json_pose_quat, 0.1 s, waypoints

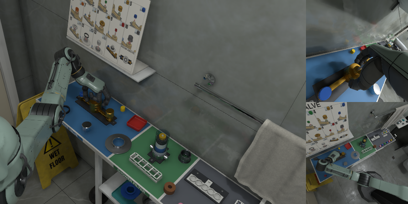R 670 407 65, 1 -2 -100, 56 -83 3, 65, tips 19 14 148, 31 98 150, 8 98 150, -13 48 79. Camera 7 -450 988, 61 47 -64, 68 -72 12
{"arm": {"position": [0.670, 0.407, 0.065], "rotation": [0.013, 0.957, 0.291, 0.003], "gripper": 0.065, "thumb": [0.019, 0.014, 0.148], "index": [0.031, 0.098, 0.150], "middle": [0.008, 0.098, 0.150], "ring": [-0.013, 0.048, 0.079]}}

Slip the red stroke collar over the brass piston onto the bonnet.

{"arm": {"position": [0.671, 0.409, 0.084], "gripper": 0.046, "thumb": [0.019, 0.024, 0.148], "index": [0.031, 0.088, 0.150], "middle": [0.008, 0.088, 0.150]}}
